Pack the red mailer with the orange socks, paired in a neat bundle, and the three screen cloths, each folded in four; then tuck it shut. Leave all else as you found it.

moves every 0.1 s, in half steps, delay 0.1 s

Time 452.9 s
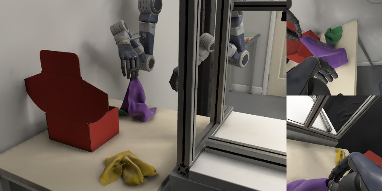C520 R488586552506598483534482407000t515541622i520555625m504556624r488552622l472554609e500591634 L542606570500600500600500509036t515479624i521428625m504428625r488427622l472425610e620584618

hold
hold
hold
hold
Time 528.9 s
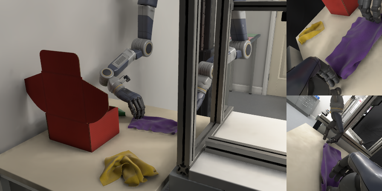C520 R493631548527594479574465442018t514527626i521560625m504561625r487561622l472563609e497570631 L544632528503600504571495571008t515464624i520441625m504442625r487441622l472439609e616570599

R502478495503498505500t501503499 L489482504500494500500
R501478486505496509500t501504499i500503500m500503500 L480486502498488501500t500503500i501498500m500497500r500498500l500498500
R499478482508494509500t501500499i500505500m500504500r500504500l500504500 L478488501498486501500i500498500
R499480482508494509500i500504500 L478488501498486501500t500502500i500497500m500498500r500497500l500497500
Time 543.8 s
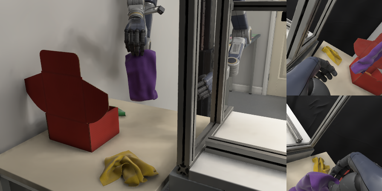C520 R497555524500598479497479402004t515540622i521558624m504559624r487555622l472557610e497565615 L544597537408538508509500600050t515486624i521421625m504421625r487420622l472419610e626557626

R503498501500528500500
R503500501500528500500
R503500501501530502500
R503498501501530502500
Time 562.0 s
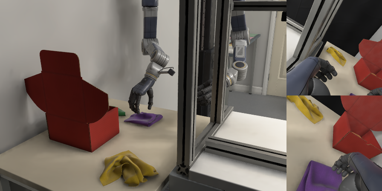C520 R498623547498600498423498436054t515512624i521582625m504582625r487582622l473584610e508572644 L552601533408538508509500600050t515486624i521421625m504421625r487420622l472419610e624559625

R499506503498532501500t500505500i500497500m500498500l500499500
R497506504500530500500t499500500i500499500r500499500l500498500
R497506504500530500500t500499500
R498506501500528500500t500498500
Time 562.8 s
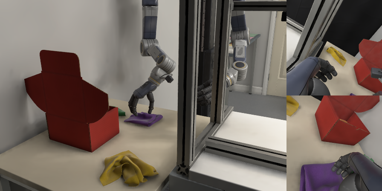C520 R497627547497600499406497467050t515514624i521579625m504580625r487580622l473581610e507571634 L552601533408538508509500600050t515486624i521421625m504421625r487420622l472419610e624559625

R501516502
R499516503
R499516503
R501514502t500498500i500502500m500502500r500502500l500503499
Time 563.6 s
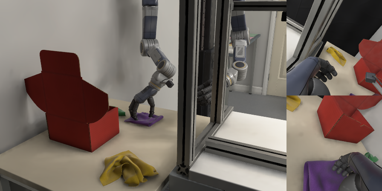C520 R498632547497600498406497466055t514513624i521582625m504583625r487583622l473586609e507571633 L552601533408538508509500600050t515486624i521421625m504421625r487420622l472419610e624559625

R506502506t501492500i500504500m500503500r500503500l500503500
R506502506t501493500m500503500
R507502505t500492500i500504500m500504500r500504500l500504499
R507502505t500493500i500503500m500504500r500504500
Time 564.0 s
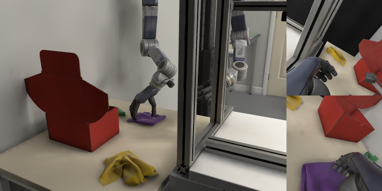C520 R499633548498600499406497466065t515506624i521586625m504586625r487587622l472589609e507571633 L552601533408538508509500600050t515486624i521421625m504421625r487420622l472419610e624559625

Rt500492500i500504500m500505500r500505500l500503499
R506502506t500493500i500504500m500505500l500504498
R507502505t500493499i500505500m501506500r500504500l499505498
R507500505t500493499i500505500m501507500r500505500l499505498
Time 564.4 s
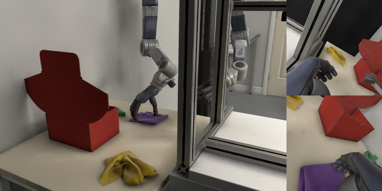C520 R500633548498600499406497466078t515498624i521591625m504591625r487592622l473591608e507571634 L552601533408538508509500600050t515486624i521421625m504421625r487420622l472419610e624559625

R507500505t500494499i500504500m500507500l499506498
Rt500493499i500505500m500505500r500505500l500507497
R505500504499500498500m500502500
R505500504t501498500l500502499
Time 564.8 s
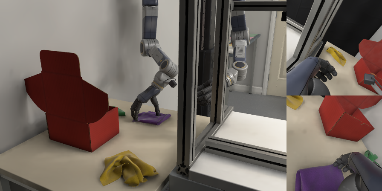C520 R501633548498600499406498466093t515491623i521597625m504599625r487598622l472598606e507571634 L552601533408538508509500600050t515486624i521421625m504421625r487420622l472419610e624559625

R504500503500500500500t501501501m500499500
R501498502t500503501
R501490502t500503501
R499480503t500506501i500498500r500495499l500496502
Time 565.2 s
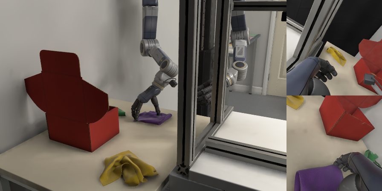C520 R502633549498600499406498466092t515491624i521599625m504598625r487599622l472599605e507571634 L552601533408538508509500600050t515486624i521421625m504421625r487420622l472419610e624559625

R499476503t500510502i500495501m500498500
R499478503500498500500t500508502i500496501r500495500l500496502
R498482501500488500500t500501500i500499500m500498500r500502500l500501500
R497486499500478500500t500499500m499500500r500498500l500499501
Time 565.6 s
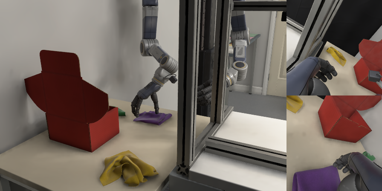C520 R502628549498600499407498464081t515500626i521594626m504597625r487593622l472595607e507571635 L552601533408538508509500600050t515486624i521421625m504421625r487420622l472419610e624559625

R497488499500474500500t500503500i500498500m500499500
R496490497498474501500t500500499i500497500m500495500r500496500l500498501
R496490497498474501500i500497500r500498500
R497490499500474500500t500503499i500497500m500495500r500496500l500497501
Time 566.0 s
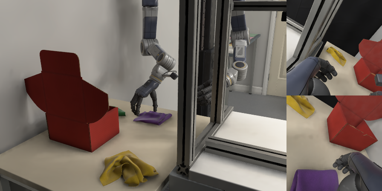C520 R501626548498600499415498447077t515500625i521592626m504594625r487591621l472593608e507572640 L552601533408538508509500600050t515486624i521421625m504421625r487420622l472419610e624559625

R497490499500474500500t500502500i500497500m500495500r500497500
R496490497500472500500t500503500m500495500r500495500l500496501
R497490499500472500500t500503500i500497500m500495500l500497501
R497490499500474500500t500507500i500497500m500495500r500495500l500495500
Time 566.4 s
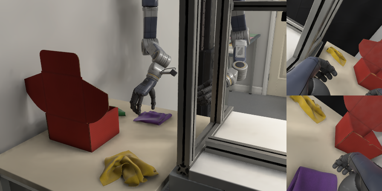C520 R500624547499600499428498431071t515503625i521589626m504587625r487587621l472589609e508572644 L552601533408538508509500600050t515486624i521421625m504421625r487420622l472419610e624559625

R497488499499474498500t500508500m500496500
R495490498497476499500t500503500i500497500m500497500
R497494499498486501500t500503500i500497500
Ri500497500
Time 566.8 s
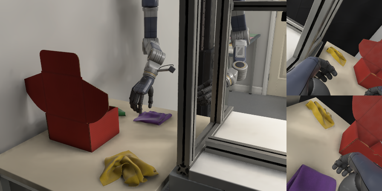C520 R499622546499600498442498419060t515509625i521586626m504583625r487583621l472585609e509572648 L552601533408538508509500600050t515486624i521421625m504421625r487420622l472419610e624559625

R501498502t500501500i500501500m500499500
R501498502500500500500t500505500i500498500m500498500
Rt500500499i500500499m500499500
R501500502t500502500i500499500m500498500r500497500l500497500
R502506495502496499500m500499500
R504512486503492498500t500505500i500497500m500498500r500495500l500495500
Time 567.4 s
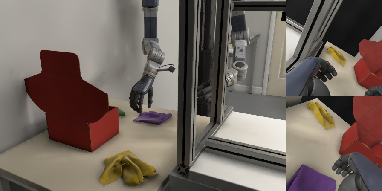C520 R500622546499600498442498418055t515512624i521584626m504581626r487581621l472583609e509572648 L552601533408538508509500600050t515486624i521421625m504421625r487420622l472419610e624559625

R504514482501492497500t499503500m500497500r500497500
R505514481501494497500t499504500i500496500m500495500r500495500l500496500
R504514482503494498500t500504500i500495500m500495500
R504512482502492499500i500495500
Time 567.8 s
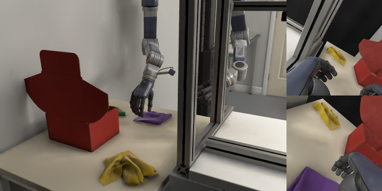C520 R500625542501600500447501415046t515517625i521580626m504576626r487576621l472578609e508572644 L552601533408538508509500600050t515486624i521421625m504421625r487420622l472419610e624559625

R504514491t500500499i500499500m500499500
R502514499500498500500t500505499i500498499m500498499
R502514503t500501500i500498500m499500500
R499514503
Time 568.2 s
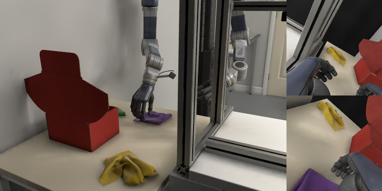C520 R501628540501600502450502413039t515520624i521576625m504574625r487575621l472578609e507572641 L552601533408538508509500600050t515486624i521421625m504421625r487420622l472419610e624559625

R499514503m500501500
R499516503t500499500
R501516502
R502514503
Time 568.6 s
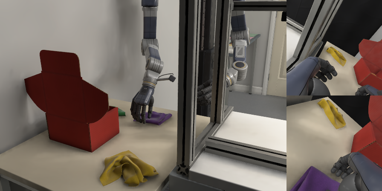C520 R501632540501600501450502414040t515520624i521575625m504574625r487575621l472578609e507572641 L552601533408538508509500600050t515486624i521421625m504421625r487420622l472419610e624559625

hold
R501502502r500497500l500497500
Rt500504500i500497500m500499500r500494500l500494500
R497500499498500501500t500503500m500497500r500497500l500496500
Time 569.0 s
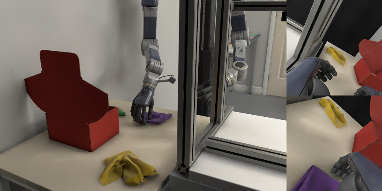C520 R501633540501600501450502413039t515520624i521574625m504574625r487573621l472576609e507572641 L552601533408538508509500600050t515486624i521421625m504421625r487420622l472419610e624559625

R496500497i500499500m500499500r500497500l500496500
R496502497t501506499i500497499m500498500r500497500l500497500
Rt500499500i500499500m500501500
R497502499t500504500i500497500m500499500r500498500l500498500
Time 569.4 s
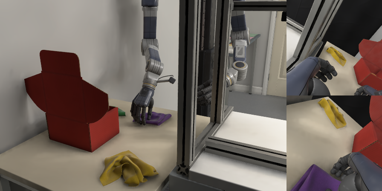C520 R501633539501600501450501413033t515524624i521571625m504572625r487568621l472571609e507572640 L552601533408538508509500600050t515486624i521421625m504421625r487420622l472419610e624559625

R496500497t500501500m500497500
R496500497t500504500i500495500m500496500r500497500l501497500
R496502497t500504500m500496500
R498502497500500500500i500495500m500496500r500496500l500496500
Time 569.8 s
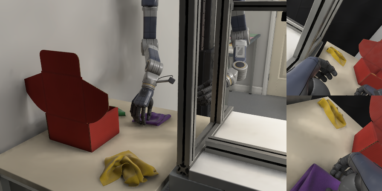C520 R500633539501600501450501413029t515525624i521567625m504569625r487566621l472568609e507572639 L552601533408538508509500600050t515486624i521421625m504421625r487420622l472419610e624559625

R498502497t500504500i500496500m500496500
R496502497t500504500i500495500m500496500r500497500l500496500
R496502497500500500500t500504500m500496500
R497502499t500505500i500496500m500496500r500496500l500496500
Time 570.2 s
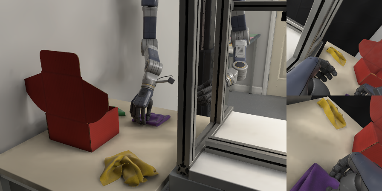C520 R500633538501600501450501413021t515527624i521562625m504564625r487562621l472564609e507572638 L552601533408538508509500600050t515486624i521421625m504421625r487420622l472419610e624559625

R497502499t500505500m500495500
R496502497t500506500i500496500m500495500r500496500l500497500
R496502497502500499500t500507500m500495500
R497502499t500507500
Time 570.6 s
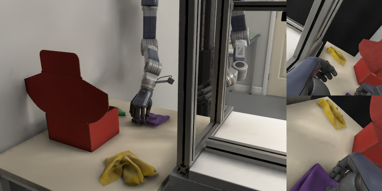C520 R499633537501600501450502413013t515530625i521558626m504559625r487558622l472560609e507572637 L552601533408538508509500600050t515486624i521421625m504421625r487420622l472419610e624559625

R497502499t501505499i500497500m500499500r500494500l500494500
Rt501510497i500494499m500497499r500493500l500493500
Rt501511496i500493498m500497499
Rt501509497
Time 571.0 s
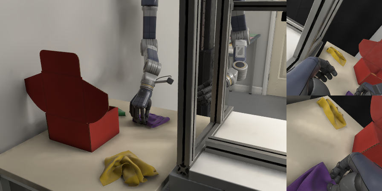C520 R499633536502600502450503414005t515536624i521555626m504556625r487552622l472554609e506571636 L552601533408538508509500600050t515486624i521421625m504421625r487420622l472419610e624559625

hold
hold
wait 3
R502496503t500507498m500497499
R502492503498500501500i499495498
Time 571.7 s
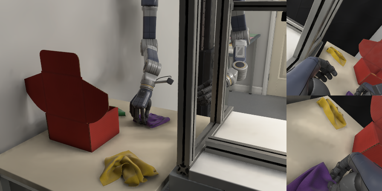C520 R499633536502600502450503413002t516539623i521555625m504556625r487551622l472552609e506571636 L552601533408538508509500600050t515486624i521421625m504421625r487420622l472419610e624559625

R501490502497500502500
R501490502r500499500l500499500
R501488502498500501500t501506498i500494498
R501488502498500501500
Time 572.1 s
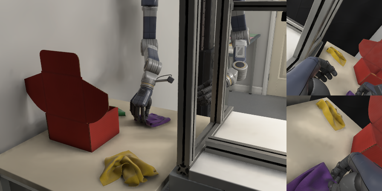C520 R499631537501600501450501413000t515540623i521555625m504554625r487550622l472552609e507572638 L552601533408538508509500600050t515486624i521421625m504421625r487420622l472419610e624559625

R502484503497500502500
R501480506497500502500
R501476506497500502500
R500476504497500502500
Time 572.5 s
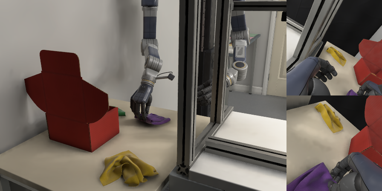C520 R499628537499600499450499413000t516540623i521555625m504554625r487550622l472551609e507572639 L552601533408538508509500600050t515486624i521421625m504421625r487420622l472419610e624559625

R502476503497500502500
R502476503497500502500
R503476505497500502500
R501476506
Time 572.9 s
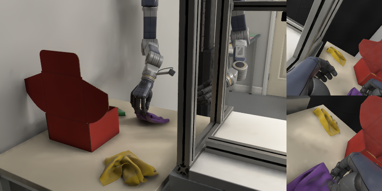C520 R499623537498600496450495414000t516540623i521555625m504554625r487550622l472551609e507572641 L552601533408538508509500600050t515486624i521421625m504421625r487420622l472419610e624559625

R501476506497500502500
R500478504
R502486503498500501500
hold
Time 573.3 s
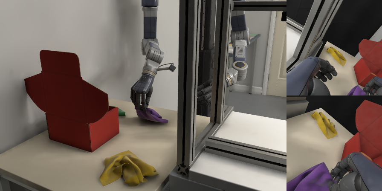C520 R499618538497600494450493414000t516540623i521555625m504554625r487550622l472551609e508572643 L552601533408538508509500600050t515486624i521421625m504421625r487420622l472419610e624559625

hold
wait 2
R497484504498498501500
R496470505
R496466505498498501500
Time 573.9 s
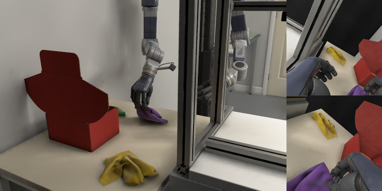C520 R499617538497600493451493413000t516540623i521555625m504554625r487550622l472551609e508572643 L552601533408538508509500600050t515486624i521421625m504421625r487420622l472419610e624559625

R498466505498496501500
R498464505498496501500
R496464505498496501500
R496464505498496501500
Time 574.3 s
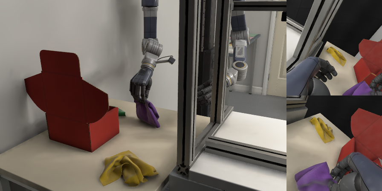C520 R499609539496600492453491412000t516540623i521555625m504554625r487550622l472551609e508572644 L552601533408538508509500600050t515486624i521421625m504421625r487420622l472419610e624559625

R497464506498496501500
R497466506
R496466505498496501500
R484472504498496501500
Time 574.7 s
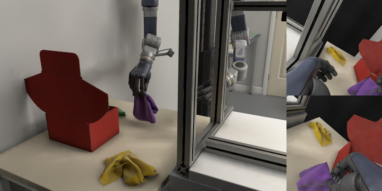C520 R498602540496599491455490411000t516540623i521555625m504554625r487550622l472551609e508572644 L552601533408538508509500600050t515486624i521421625m504421625r487420622l472419610e624559625

R471480505498496501500
R465482504498496501500
R465482504498496501500
R465482504496496500500
